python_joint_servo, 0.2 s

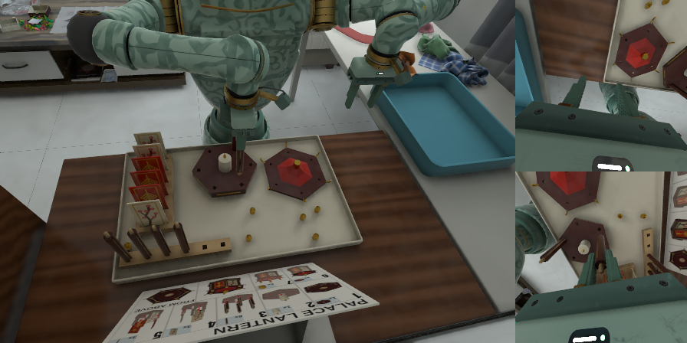R joints 121 24 -94 95 -110 111 -51, 511 -79 226, 0 0 -100, 100 -8 1, 17. L joints 139 57 -108 119 149 -113 91, 438 255 249, 0 1 -100, -9 -100 -1, 52. Torso joints 215. Base. Camera 954 -164 721, -57 17 -80, 20 98 7
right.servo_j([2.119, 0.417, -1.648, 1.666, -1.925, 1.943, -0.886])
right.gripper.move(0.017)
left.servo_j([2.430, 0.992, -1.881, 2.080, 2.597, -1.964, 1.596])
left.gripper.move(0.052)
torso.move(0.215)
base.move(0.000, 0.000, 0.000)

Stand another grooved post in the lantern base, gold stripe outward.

right.servo_j([2.066, 0.367, -1.573, 1.807, -1.956, 1.959, -0.368])
right.gripper.move(0.000)
